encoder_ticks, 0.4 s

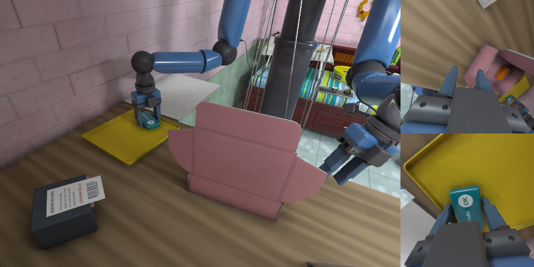R joints 41 2 94 0 -96 -99, 359 -458 820, 0 0 -100, 85 -53 0, 64. L joints 1 11 100 21 -101 26, 528 141 930, 15 -36 -92, 33 -86 38, 40. Torso joints 743. Base. Camera 992 -31 1300, -77 -26 -58, -35 93 5
2513,2071,3120,2046,953,927,64,2055,2173,3183,2291,897,2349,40,743,0,0,2048

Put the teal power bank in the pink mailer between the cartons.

2514,2071,3121,2046,953,926,58,2055,2174,3183,2291,896,2349,40,743,0,0,2048
